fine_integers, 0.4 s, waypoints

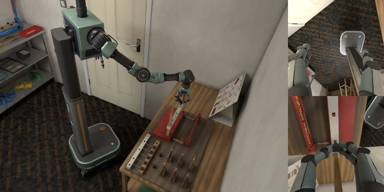R 536 -557 217, -2 4 -100, -50 86 4, 13, tips 0 -15 145, 12 15 146, -12 14 147. L 243 255 185, 0 4 -100, -5 -100 -4, 126, tips 0 75 145, 12 -74 147, -12 -74 147. Base. Camera -400 -1399 1329, 43 61 -66, 84 -54 5
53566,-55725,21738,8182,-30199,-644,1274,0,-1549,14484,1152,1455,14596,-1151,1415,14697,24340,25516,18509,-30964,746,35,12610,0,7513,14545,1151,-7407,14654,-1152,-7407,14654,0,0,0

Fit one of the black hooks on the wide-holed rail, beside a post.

53577,-55785,21034,8104,-30211,-554,0,0,-669,14157,1152,784,14376,-1151,528,14398,24264,25495,18534,-30958,745,20,12610,0,7515,14544,1152,-7410,14652,-1152,-7410,14652,-5,-1,3
